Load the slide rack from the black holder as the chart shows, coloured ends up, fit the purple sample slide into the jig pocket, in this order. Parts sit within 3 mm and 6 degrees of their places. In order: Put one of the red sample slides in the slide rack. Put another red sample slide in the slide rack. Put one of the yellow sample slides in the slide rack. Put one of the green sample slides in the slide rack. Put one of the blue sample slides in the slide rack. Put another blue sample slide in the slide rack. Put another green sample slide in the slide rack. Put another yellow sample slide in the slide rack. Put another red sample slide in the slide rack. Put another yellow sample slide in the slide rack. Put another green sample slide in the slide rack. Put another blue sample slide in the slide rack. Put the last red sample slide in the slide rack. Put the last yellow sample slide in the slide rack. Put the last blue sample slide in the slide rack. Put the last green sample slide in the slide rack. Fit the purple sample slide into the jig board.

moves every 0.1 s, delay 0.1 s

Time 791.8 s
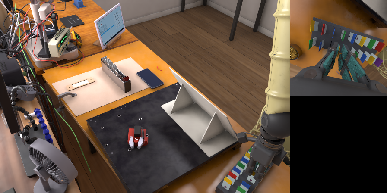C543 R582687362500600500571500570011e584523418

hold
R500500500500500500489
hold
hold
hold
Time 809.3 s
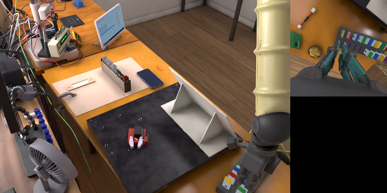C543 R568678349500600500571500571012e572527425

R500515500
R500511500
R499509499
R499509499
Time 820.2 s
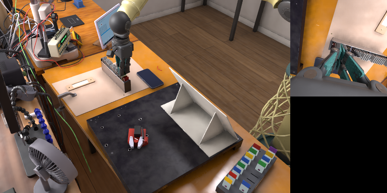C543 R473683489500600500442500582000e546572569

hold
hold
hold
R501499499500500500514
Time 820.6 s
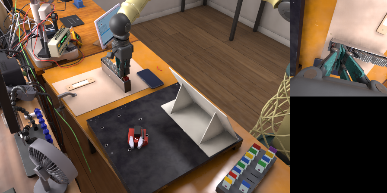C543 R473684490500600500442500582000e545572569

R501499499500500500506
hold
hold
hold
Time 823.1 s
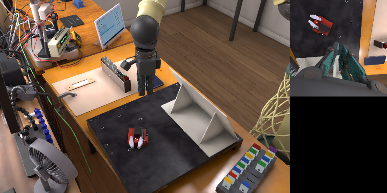C543 R498659427500600500486499599012e539540522

R523498452499514500500
R525499452499514500500e502490454
R525500453499514500500
R526502454499514500500e506492454
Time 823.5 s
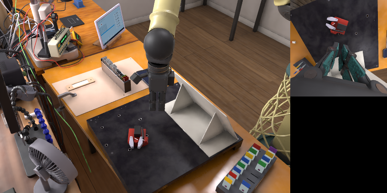C543 R508658406499600501507500600012e539535501

R527502454499514500500
R527501454499514500500e509493453
R526501454500514500500
R525502455500513499500e512497455
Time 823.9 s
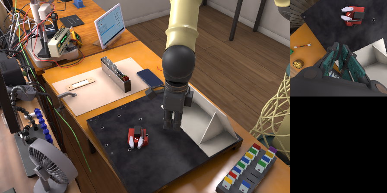C543 R519659386499600500528500596012e543531480

R525502455499513500500e513499458
R527501457499512500500
R529501458499512500500e517498459
R532502460499511500500
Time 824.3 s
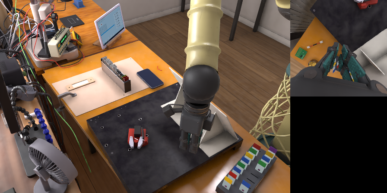C543 R530660366500600500547500588012e549529460

R536504464499511500500e520498463
R539505470500510500500
R541506481500508500500
R543507492499507500500e521490481
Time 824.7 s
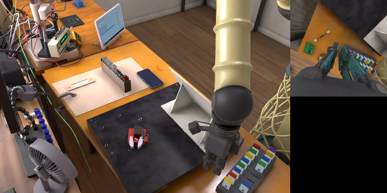C543 R545662351500600500561500579012e558528443

R544509504499507500500
R544512511500506500500e521487488
R538517511500505499500
R529522508500503499500
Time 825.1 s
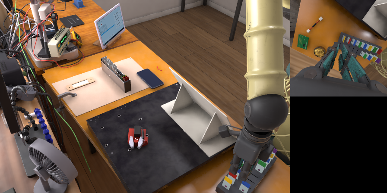C543 R564666351499600500569500573012e568523435

R517527505500502500500
R508530503
R502527501e496515487
R500522501
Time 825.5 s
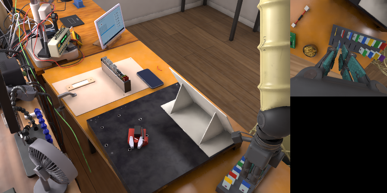C543 R573677353499600500571500570012e573525427

R499516501
R500512500
R500510499
R499508499
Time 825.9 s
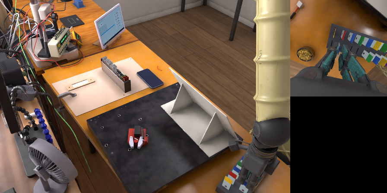C543 R573685353500600500571500570012e572530423

R499504499
hold
hold
hold
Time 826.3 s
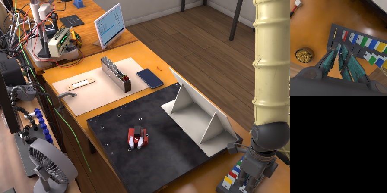C543 R572687353500600500571500570012e572531422

hold
hold
R500500501
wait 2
R500500500
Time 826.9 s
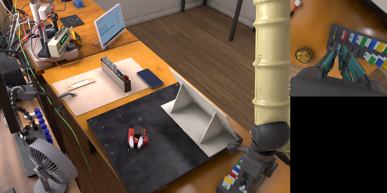C543 R572688353500600500571500570012e572531422

hold
hold
R500500500500500500488
hold
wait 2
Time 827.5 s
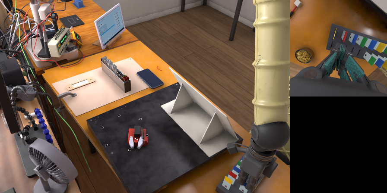C543 R572688353500600500571500570000e572531422

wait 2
R501496500
R501491500
R501487500
R501485500
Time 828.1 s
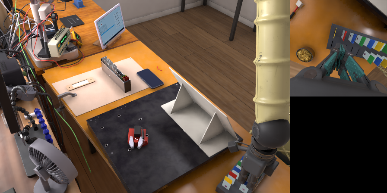C543 R573685353499600500571500570000e572530422

R500484500
R499482499e496492513
R500476500
R500470501
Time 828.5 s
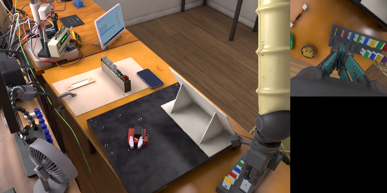C543 R572678353499600500571500570000e572526427

R500464501
R497461499500499499500e498484525
R491466498500498499500
R482473495500497500500e489497518
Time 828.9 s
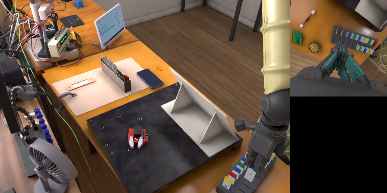C543 R572662353500600499570500571000e573518436

R472481491501496500500
R463487490501495500500
R458495492500493500500e477516509
R457499497500492500500
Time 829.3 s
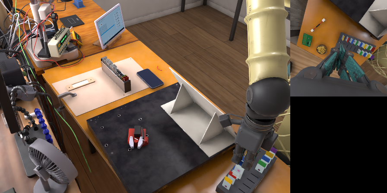C543 R558654350500600500565500576000e567520442

R457500507500492501500e476515516
R458499517499491501500
R461500528499489500500
R465501535500488500500e480506535
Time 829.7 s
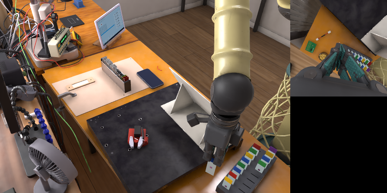C543 R540654354500600500554500584000e556526450

R469500540501488501500e481504540
R473498543501488501500
R475497545500487500500
R476498546500486500500e486505547
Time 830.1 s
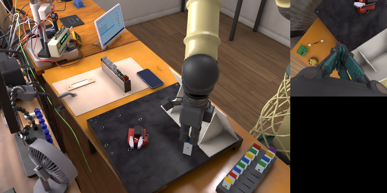C543 R526654372500600500538500593000e548528467

R475499546501486500500
R475500546501486500500e488508546
R476499545501486500500
R475499545501486500500e492510546
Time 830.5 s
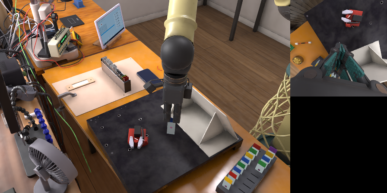C543 R515654393500600499517500599000e542531488

R475499545501486500500
R475500547500485500500e495513549
R476499547500485501500e496514549
R476499547501486501500
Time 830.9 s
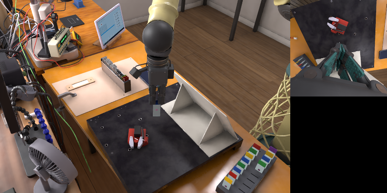C543 R504653413500600499495501600000e539536509

R477499546501487500500e501515543
R477499545501487500500
R477500546501487500500e503518543
R478500547501487500500
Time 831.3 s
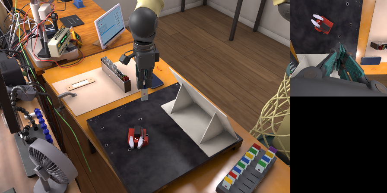C543 R494653433500600499474501597000e540542530

R479501548501488500500
R480498547500489501500e509519542
R482497548501490501500
R482497549501490500500e511520539
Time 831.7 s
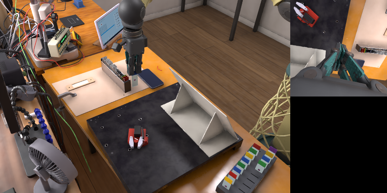C543 R485653454500600499457501590000e543551549

R481498548501491500500
R481500548501492500500e511523535
R481502546501494501500
R481507543501495501500
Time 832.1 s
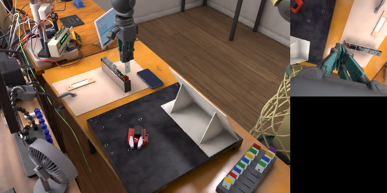C543 R477653476500600499446501584000e548561566

R486514533e505520517
R491518524
R494519514501500500500
R497517506
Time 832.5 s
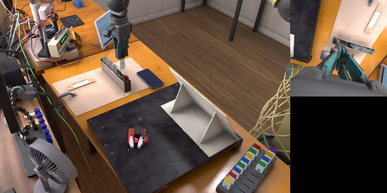C543 R472660489500600499443501582000e551570575

R499514501
R501510499
R501507499
R501506500e499507502
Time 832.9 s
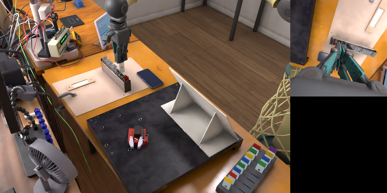C543 R471666490500600500443500582000e549571574

hold
R501501500
hold
hold
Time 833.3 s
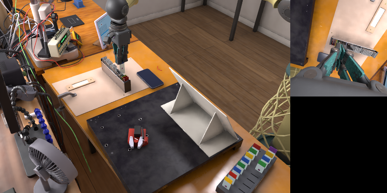C543 R471668490500600500443500582000e549573574

R500501501
hold
R501502499
R501503499
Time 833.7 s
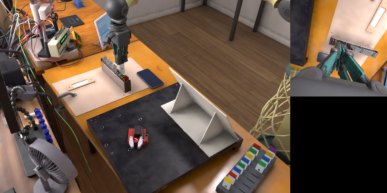C543 R471668491500600500443500582000e549573574

R501504499
R501505499
R501506499
R501506499
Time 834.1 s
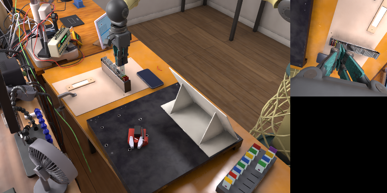C543 R471671490500600500443500582000e549573574

R501505499
R501505499
R501504500
R501503500
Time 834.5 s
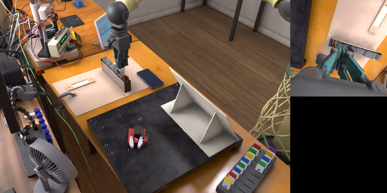C543 R471673490500600500443500582000e548573573

hold
hold
R500499500
hold
hold
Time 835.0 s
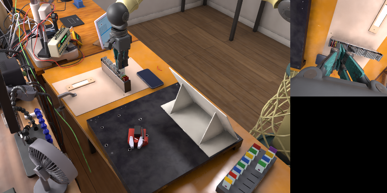C543 R471674491500600500443500582000e548574573

R501502499
R501506499
R500509500
R500511500e498505500
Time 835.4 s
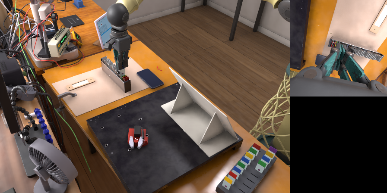C543 R471675490500600500443500582000e548574573

R500513500
R500513500
R500511500
R501509500
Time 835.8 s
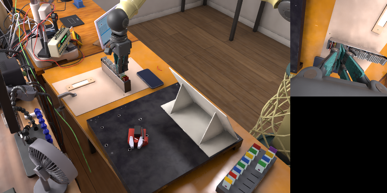C543 R471681491500600500443500582000e546575571

R501506500
R501504500
R501502499
hold
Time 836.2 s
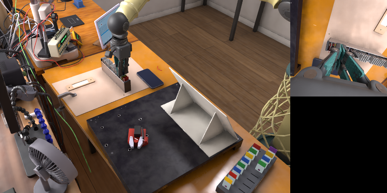C543 R471684491500600500443500582000e545576571

hold
R500499500
R500499500500500500514
R501500500500500500506
